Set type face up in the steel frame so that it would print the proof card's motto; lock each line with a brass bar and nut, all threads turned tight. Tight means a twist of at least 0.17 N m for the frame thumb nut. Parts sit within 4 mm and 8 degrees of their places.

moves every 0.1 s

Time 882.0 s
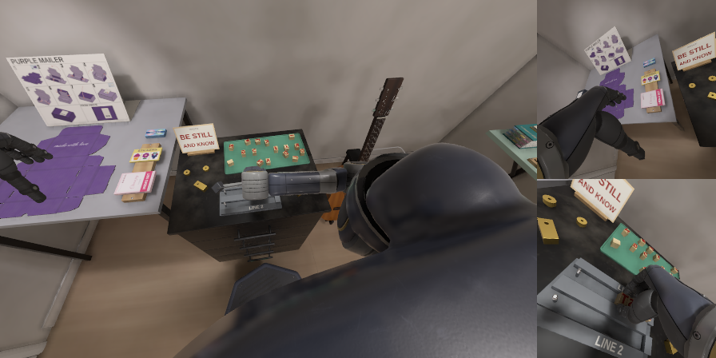C557 R484648335500600500487500599010t516529624i515564625m507544567r490541559l478541554e565607319 L382577302500600500551500414096t515512623i521394624m504394625r487393622l472396602e374568217 E469557

hold
Rt500503499i500497499
Rt500499500i500499500
Rt500498500i500502500
Rt500497500i500503500
Rt500496500i500504500
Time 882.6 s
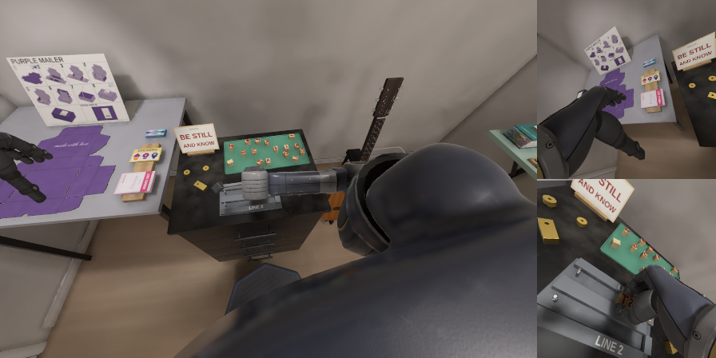C557 R483648335500600500487500599014t515527624i515567626m507544567r490541559l478541554e565607319 L382577302500600500551500414096t515512623i521394624m504394625r487393622l472396602e374568217 E469557

Rt500497500
Rm500500502r500500502l500499502
Rm500499505r500498503l501498503
R501495500m499500505r500498503
R501486500m499500502r500499503l501499503
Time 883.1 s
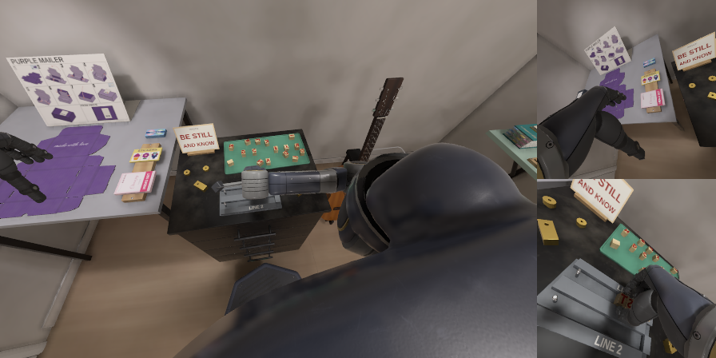C557 R484646335500600500487500599017t515524624i515569626m506544571r490539562l479539556e565607319 L382577302500600500551500414096t515512623i521394624m504394625r487393622l472396602e374568217 E469557

R505479505500504500500m500500502e497495507
R512476516500511501500m500500502r500500502e498495506
R518480528500518502500r500500502l500500502e501498502
R523489537500524502500m500500502e502500498
R527497542500527502500r500501501e502501497
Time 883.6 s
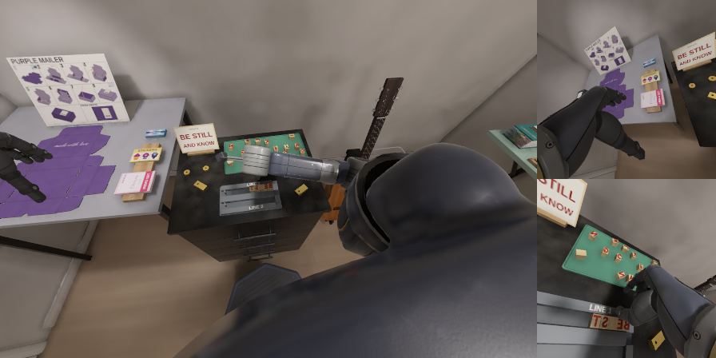C557 R492637349497600500517500598017t515524624i515569626m506544573r490539565l479539559e565606321 L382577302500600500551500414096t515512623i521394624m504394625r487393622l472396602e374569217 E469557

R528500543501527502500r500501501e501501498
R528501543502527502500e498501501
R527502543502528502500e495499504
R526502542502528502500e492497507
R526501542502527502500e490495509
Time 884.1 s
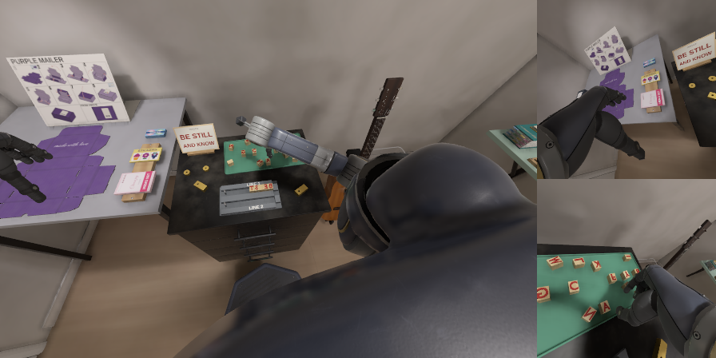C557 R507638374494600504565500576017t515524624i515569626m506544574r490540566l479539560e563605322 L382577302500600500551500414096t515512623i521394624m504394625r487393622l472396602e374568217 E469557

R527501542502527502500e489494510
R527501542503528502500e486491513
R526502542503528501500e484489515
R526503542503527501500e481486517
R524504539503525501500
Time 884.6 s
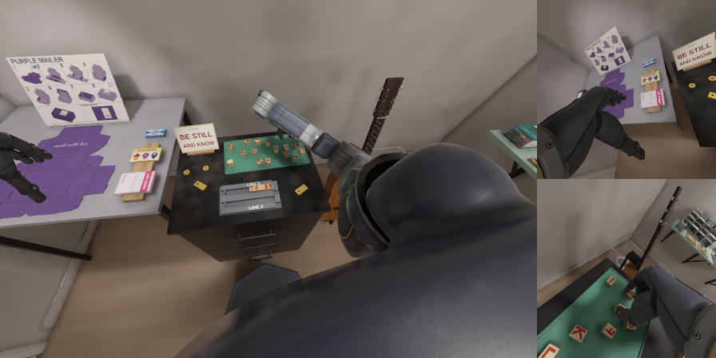C557 R521640398495599511594501533017t515524624i515569626m506544574r490540566l479539560e556600329 L382577302500600500551500414096t515512623i521394624m504394625r487393622l472396602e374568217 E469557

R521505534503522500500
R516507525502516500500
R510507515502510500500
R506505507501506500500
R503503502
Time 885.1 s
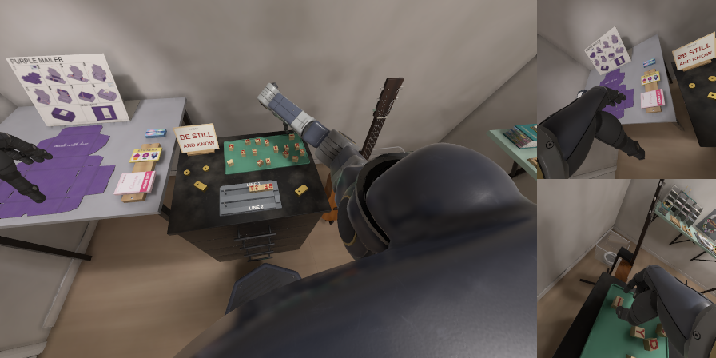C557 R527643408498599514599500510017t515524624i515569626m506544574r490540566l479539560e547594334 L382577302500600500551500414096t515512623i521394624m504394625r487393622l472396602e374568217 E469557

hold
hold
R501500499
hold
hold
hold
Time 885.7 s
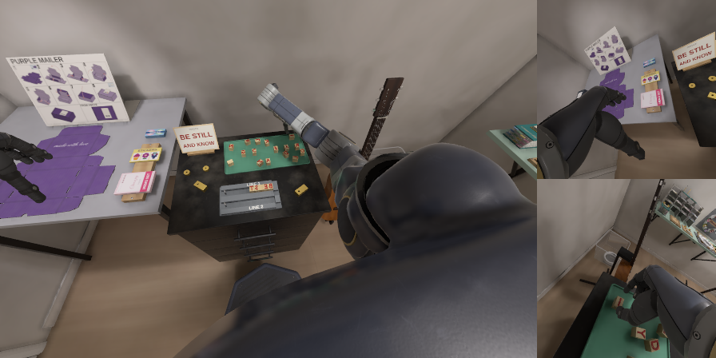C557 R527644408498599514599500511017t515524624i515569626m506544574r490540566l479539560e547595334 L382577302500600500551500414096t515512623i521394624m504394625r487393622l472396602e374568217 E469557

R500505498
R500511498
R500513499
R500512499
R500507499
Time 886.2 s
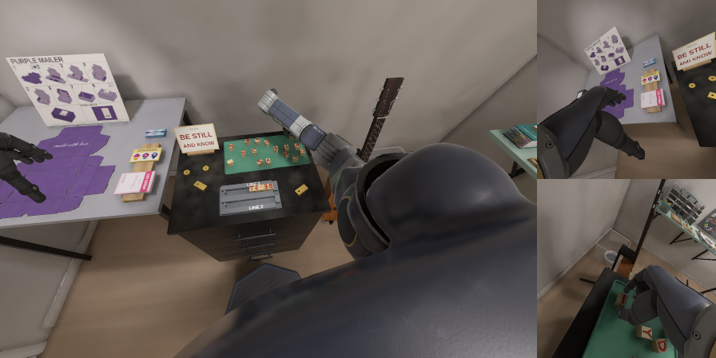C557 R527650408498599514599500511017t515524624i515569626m506544574r490540566l479539560e546596333 L382577302500600500551500414096t515512623i521394624m504394625r487393622l472396602e374568217 E469557

hold
hold
Rt500504500i500495500
Rt500505500i500494500
R501499499i500494500
Rt500504500i500494500
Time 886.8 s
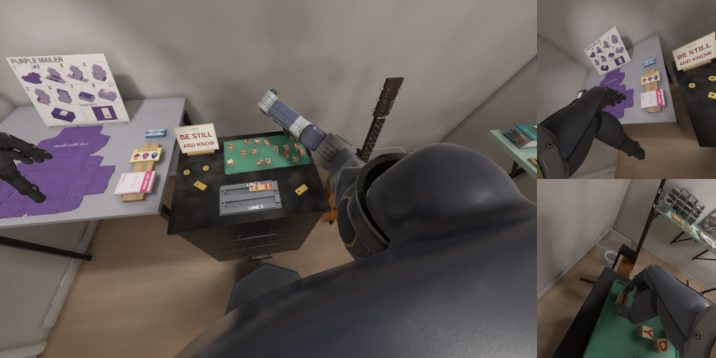C557 R527650408498599514599500511011t515528624i515565626m506544574r490540566l479539560e546596333 L382577302500600500551500414096t515512623i521394624m504394625r487393622l472396602e374568217 E469557

Rt500502500i500496499
Rt500505499i501493498m500500498r500500498l500501498
R501498499m500500497r500500497l501500497
R501490499t500508498i501493498
R499481497501498500500m500500497r500500497l501500497
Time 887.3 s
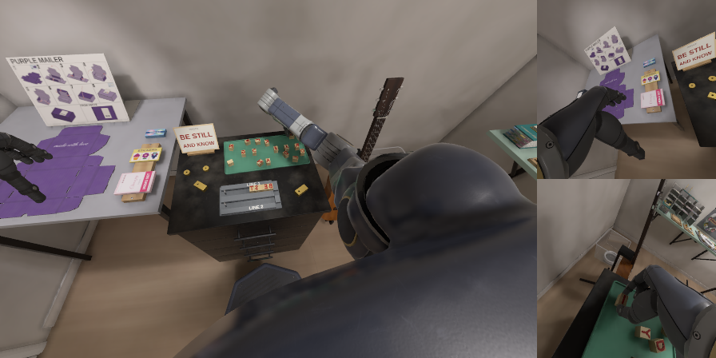C557 R527647408498599515599500511010t515528625i515563626m507544571r490540563l479539557e546596333 L382577302500600500551500414096t515512623i521394624m504394625r487393622l472396602e374568217 E469557

R494473489501493500500m500500497r500500497e513497500
R488470478500487500500
R480477467500481500500m500500497r500501498l500501498
R474489459500475500500
R472496456499473500500e518516484
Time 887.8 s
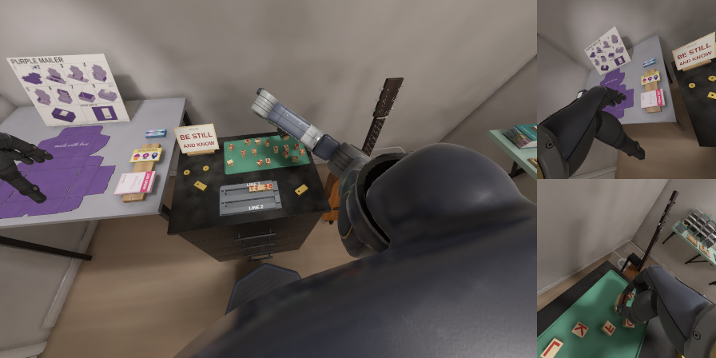C557 R517636392493599514590500544010t515528624i515563626m507544567r491541560l479540554e556600328 L382577302500600500551500414096t515512623i521394624m504394625r487393622l472396602e374569217 E469557

R472499456499472500500m500500499r499501499e516513485
R472501456500472500500e514512485
R471501455500472500500e511510486
R471501455500473500500e509508488
R472501456499473500500e508506490
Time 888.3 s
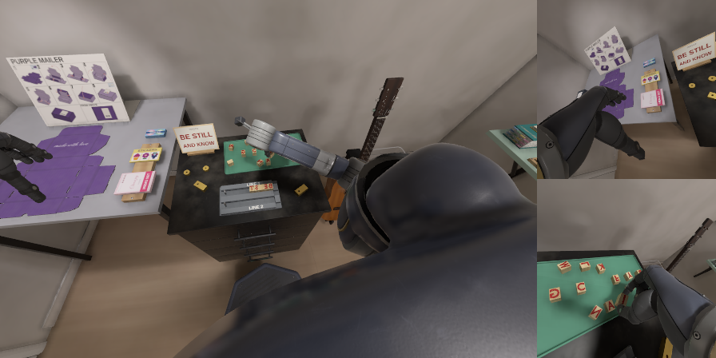C557 R501636368488599509556499583010t515528624i515563626m507544567r490542559l479540554e564607320 L382577302500600500551500414096t515512623i521394624m504394625r487393622l472396602e374568217 E469557

R472501457499472500500e507504492
R472500457499472500500e505503495
R471501456500473501500e503501497
R472502457500473501500e502500499
R475503461499475500500e500499501
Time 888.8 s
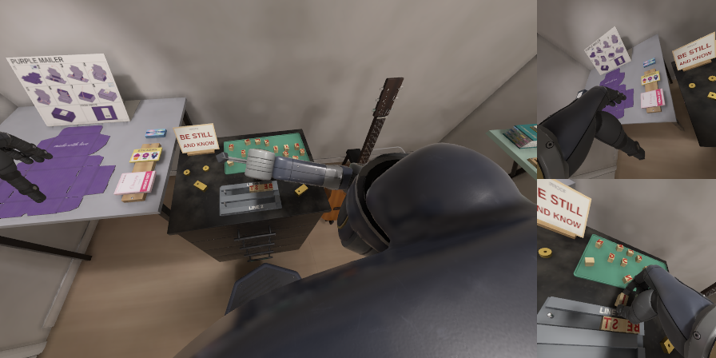C557 R485637344485599502506499600010t515528624i515563626m507544567r490542559l479540554e567608317 L382577302500600500551500414096t515512623i521394624m504394625r487393622l472396602e374568217 E469557

R479504466499479500500e498499502
R485505476500485500500e498499502
R491505486500491501500e499500500
R496503493500496501500
R499502497
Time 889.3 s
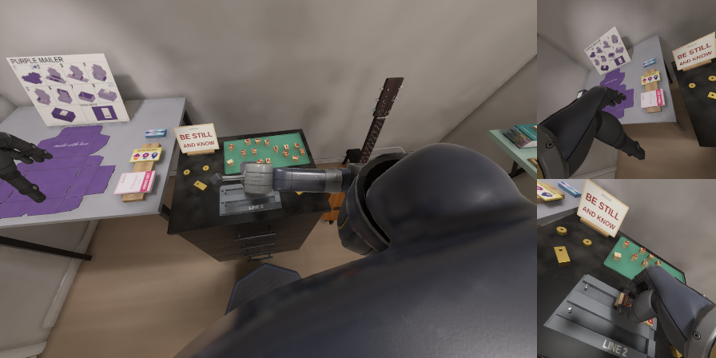C557 R478640334485599498486499599010t515528624i515563626m507544567r490542559l479540554e566608318 L382577302500600500551500414096t515512623i521394624m504394625r487393622l472396602e374568217 E469557

R501501499499499500500
hold
R501500500
hold
hold
hold
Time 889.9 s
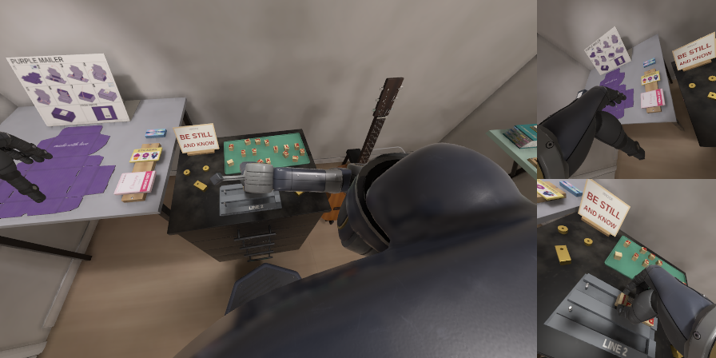C557 R478640334485599497485500599010t515528624i515563626m507544567r490542559l479540554e566608318 L382577302500600500551500414096t515512623i521394624m504394625r487393622l472396602e374568217 E469557

R501505500501501500500
R502511501
R502513500
R502512500t502507499
R502510500
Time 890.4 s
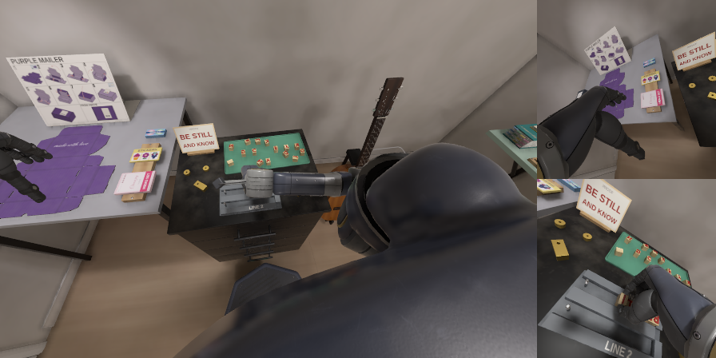C557 R479646335486599498486500599010t515528625i515563626m507544567r490542559l479540554e568609316 L382577302500600500551500414096t515512623i521394624m504394625r487393622l472396602e374568217 E469557

R501508499
R502504500
R503502500
hold
hold
Rt500507498
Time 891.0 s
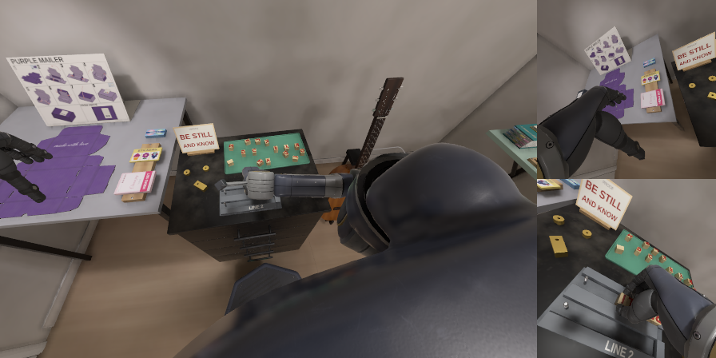C557 R479648335485599498486500599010t516528625i515563626m507544567r490542559l479540554e569609315 L382577302500600500551500414096t515512623i521394624m504394625r487393622l472396602e374568217 E469557

hold
Rt499506499i500495499
Rt500502500i500498500
Rt500499500i500501500
Rt500497500i500502500
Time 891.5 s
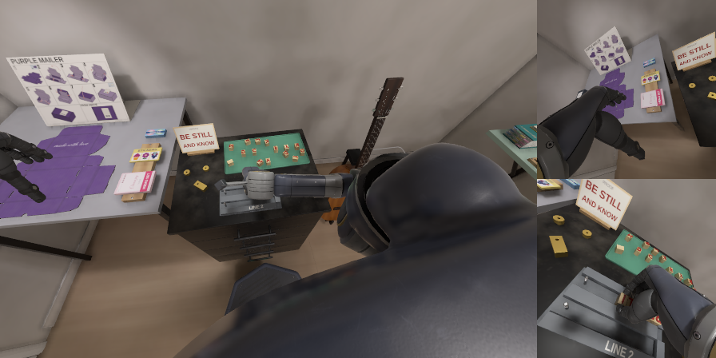C557 R479648335485599498486500599011t516528625i515564626m507544567r490542559l479540554e569609315 L382577302500600500551500414096t515512623i521394624m504394625r487393622l472396602e374568217 E469557

Rt500496500i500503500
Rt500496500i500504500
Ri500504500m500500502r500500502l500500502
Rr500500503l500499504
Rt499499499r500500504
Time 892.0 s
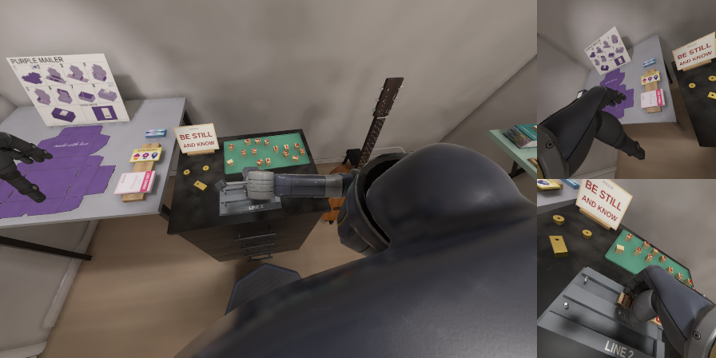C557 R479648335485599498486500599018t516524625i515569626m507544568r490541561l478540555e569609315 L382577302500600500551500414096t515512623i521394624m504394625r487393622l472396602e374568217 E469557

Rt499500500m500500502l500499504
R501498499t499501500r500500502l500500502
R501490499m500500502r500500502e498497505
R502482501500499500500m499500502l501500501e499494507
R511477508500493499500r500499501e514484507
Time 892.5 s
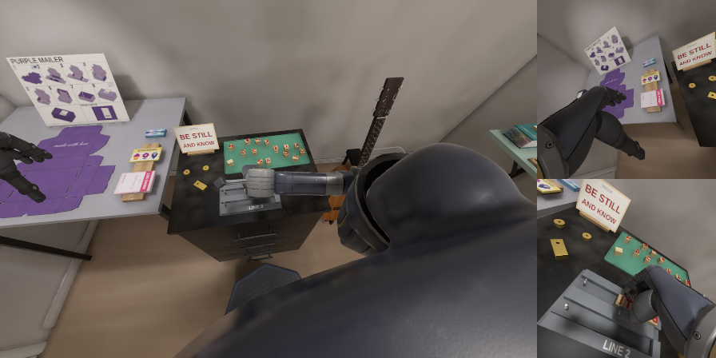C557 R480644335485599498486500599018t515524625i515570626m507544570r490541565l478539559e569608316 L382577302500600500551500414096t515512623i521394624m504394625r487393622l472396602e374568217 E469557

R521476517500485498500m500500502r500499501
R531484525501477498500m500500502
R538494529501471497500m500500502
R541500531501469497500m500500502e550444487
R540502531501470498500
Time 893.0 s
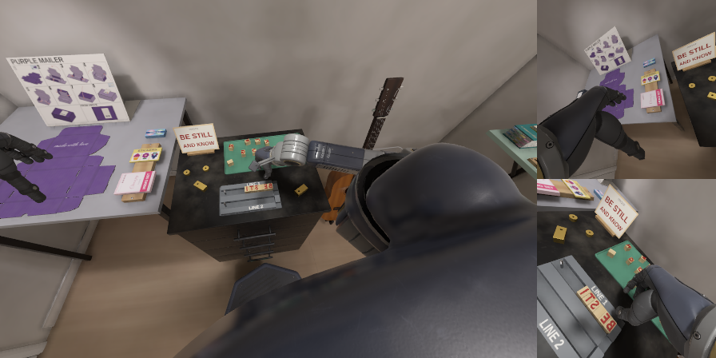C557 R496638349493600494444501583017t515524625i515570626m506543573r490540566l479539560e592586313 L382577302500600500551500414096t515512623i521394624m504394625r487393622l472396602e374568217 E469557

R536502528502474499500
R531501524502477499500
R528501522502479498500
R528502523503479499500
R528502523503478499500e502515493
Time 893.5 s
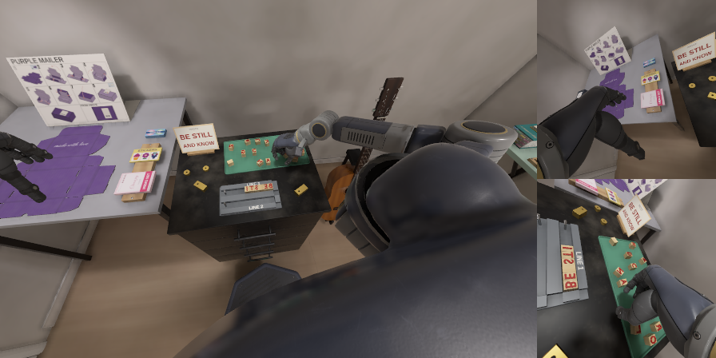C557 R514639363498600496414500551017t515524625i515570626m506543574r490540566l479539560e601568311 L382577302500600500551500414096t515512623i521394624m504394625r487393622l472396602e374568217 E469557

R528503521502477499500e497528495
R529505520502477499500e493525501
R525507518502480500500e491516506
R516508513502486500500
R509507506502492500500
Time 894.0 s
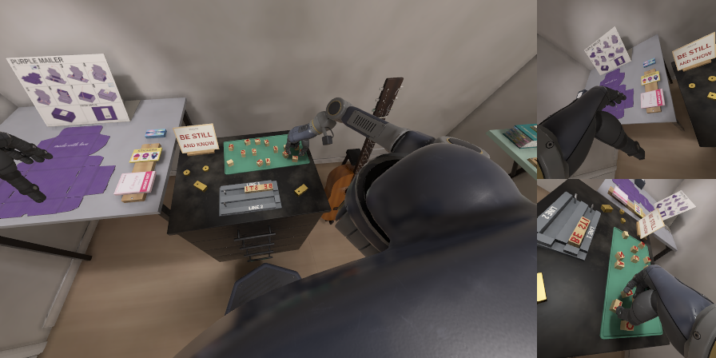C557 R527642374499600499401499517017t515524625i515570626m506543574r490540566l479539560e597578311 L382577302500600500551500414096t515512623i521394624m504394625r487393622l472396602e374568217 E469557

R504504501
R501502500
R500501499500500499500
hold
hold
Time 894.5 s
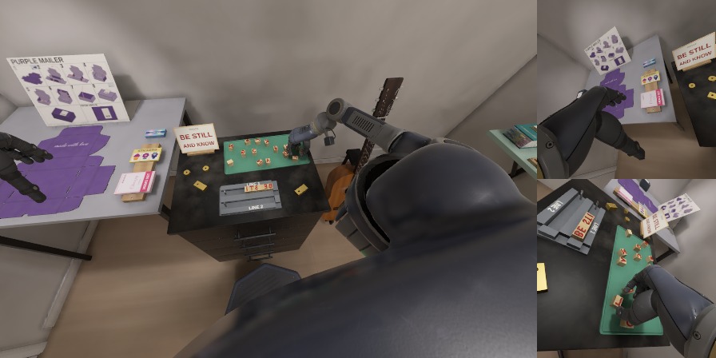C557 R529644375500600500401500514017t515524625i515570626m506543574r490540566l479539560e597579311 L382577302500600500551500414096t515512623i521394624m504394625r487393622l472396602e374569217 E469557

hold
hold
R500499499
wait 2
R500505499500501500500
R500512499500502500500
R500514499500502500500
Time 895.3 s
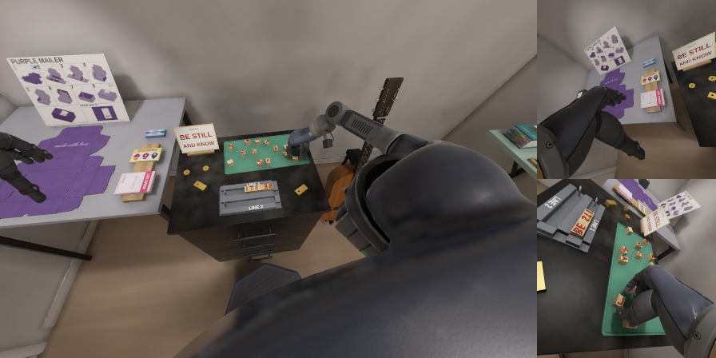C557 R528647375500600500401500516017t515524625i515570626m506543574r490540566l479539560e596581311 L382577302500600500551500414096t515512623i521394624m504394625r487393622l472396602e374569217 E469557

R500511499
R500506499
hold
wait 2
Rt500506500i500493500
hold
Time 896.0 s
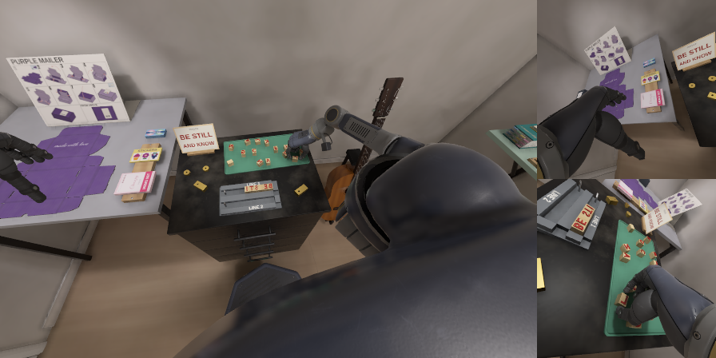C557 R528650375500600500401500517016t515525625i515569626m506543574r490540566l479539560e596583311 L382577302500600500551500414096t515512623i521394624m504394625r487393622l472396602e374569217 E469557

Rt500506500i500492500
Rt500501499i500496499
Rt501505499i501493498m500500499r500500499l500500499
Rt500507498i501492497m500500497r500500497l500500497
R500494499t501508498i501493498
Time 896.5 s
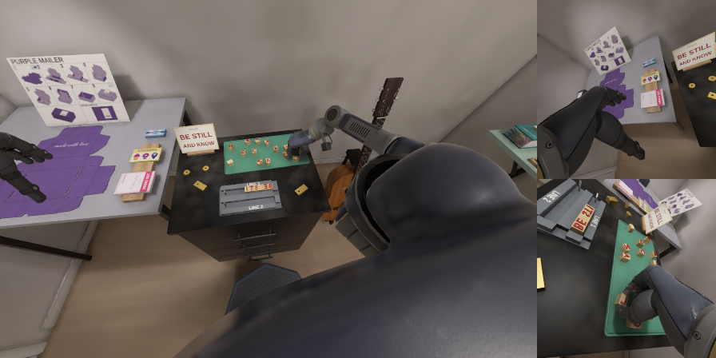C557 R528649375500600500401500517010t515528625i515563625m506544572r490540564l479539558e596583310 L382577302500600500551500414096t515512623i521394624m504394625r487393622l472396602e374569217 E469557

R500485499m500500497r500500497e503490502
R495475495500504500500m500500497r500500497l501501498e507484499
R485469487500510500500t500507499m500500497l501501498e510480496
R476473481500516500500e510477496
R470486477500520500500m500500497r500501498l500501498e506477500
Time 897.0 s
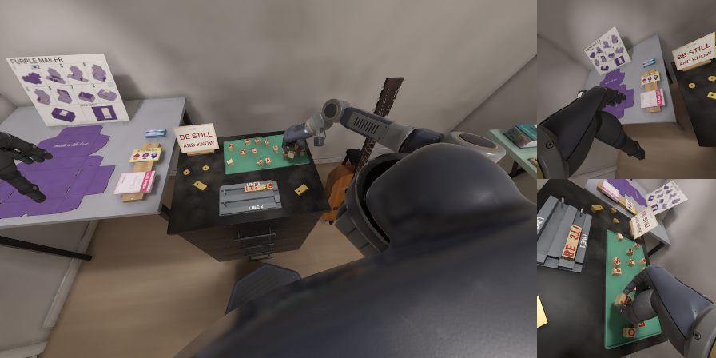C557 R521637369500600500406500534010t515528625i515563626m507544568r490540561l479540555e600574309 L382576302500600500551500414096t515512623i521394624m504394625r487393622l472396602e374568217 E469557

R468495475500521500500e502477505
R468498474500521500500e497492507
R468500474500521501500e493517505
R467500475500522501500e487539504
R464500473500524500500e476548510
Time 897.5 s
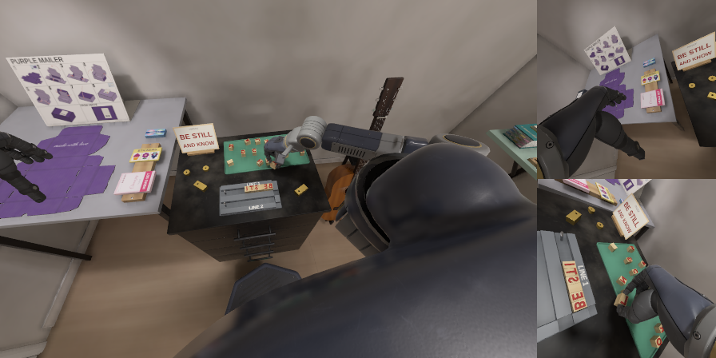C557 R502636355500600500427500568010t515528625i515563626m507544566r490541559l479541554e598576312 L382577302500600500551500414096t515512623i521394624m504394625r487393622l472396602e374568217 E469557

R460500471500527500500
R458500470501529500500
R457501469501530500500
R460502470500528500500e429532526
R464504472500525500500e431518523
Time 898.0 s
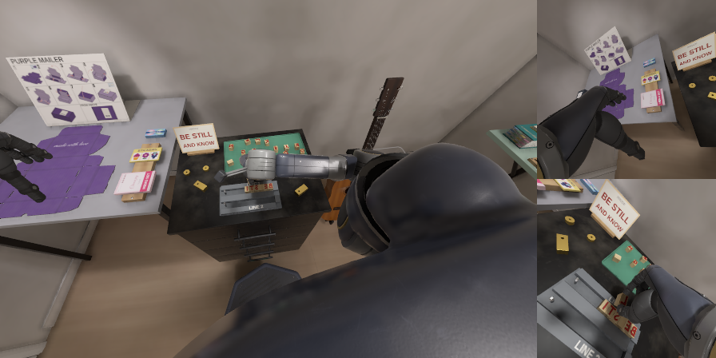C557 R480637339499600500470500596010t515528625i515563626m507544566r490541559l479541554e569600323 L382577302500600500551500414096t515512623i521394624m504394625r487393622l472396602e374568217 E469557

R475505480501518500500
R485506487501511500500
R493505493500506499500
R498503497
hold
